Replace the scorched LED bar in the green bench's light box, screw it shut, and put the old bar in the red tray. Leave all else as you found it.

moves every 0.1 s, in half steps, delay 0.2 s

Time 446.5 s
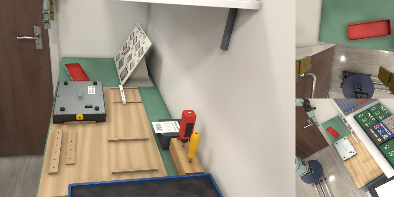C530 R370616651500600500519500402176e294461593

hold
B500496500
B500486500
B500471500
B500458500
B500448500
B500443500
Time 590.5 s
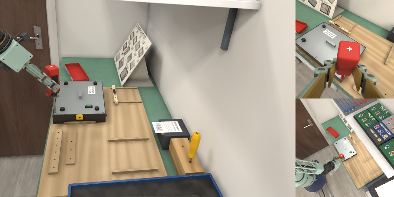C530 R416631498549577541566499425041e294483490

R505478496501500498500
R530474483500508500500
R562474468500514500500
R585482463500516500500
R597490463501514498500
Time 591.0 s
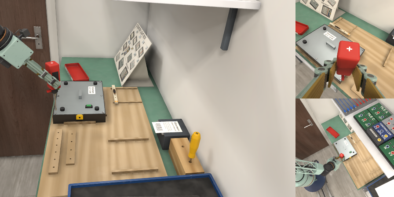C530 R420625495550576541565499424041e295483490

R603498464500514496500
R603498464500514496500
R601496463500514496500
R601496463498514495500
R602498466498514495500
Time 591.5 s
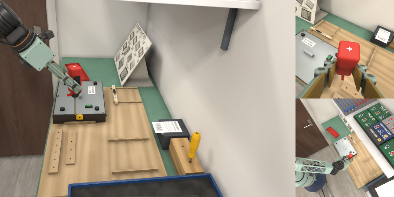C530 R445624486552577536556500417041e312490485

R604496467498514495500
R603496464500514496500
R603496464501514494500
R603496464499514493500
R602496466499514493500
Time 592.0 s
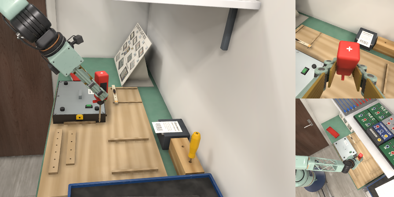C530 R472623476555578530547501412041e329500481

R602496466498516495500
R603498464498514495500
R604498467498514495500
R606498468499514493500
R607498473499514493500
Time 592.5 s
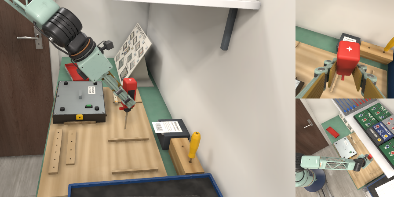C530 R498623466558578523537500407041e347513477

R607502473499514493500
R608504476499514493500
R609504479500514491500
R611506483500512491500
R608508483498512492500
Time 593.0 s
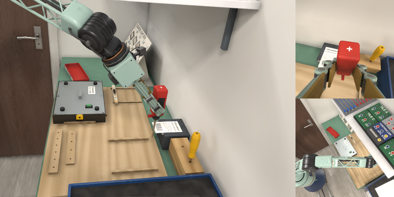C530 R526624459560578516526500403041e366533475

R594508489498510492500
R573504493500508491500
R541498496500506491500
hold
hold
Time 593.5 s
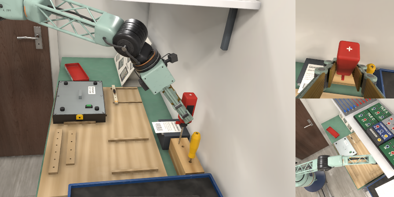C530 R548626455562578511517500402041e382555474

hold
hold
R500500500
R501500498
hold
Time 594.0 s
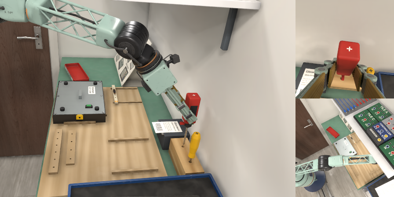C530 R549626455564576510517499401041e381553474

R500500500
hold
hold
R499504502
R499510502
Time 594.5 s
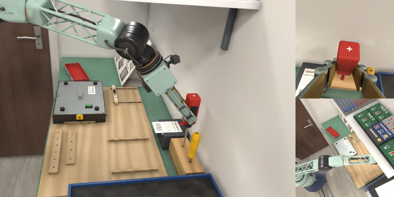C530 R549626455564576510517499401041e381553474

R499524502
R497538501
R498558499
R500568500
R500560500
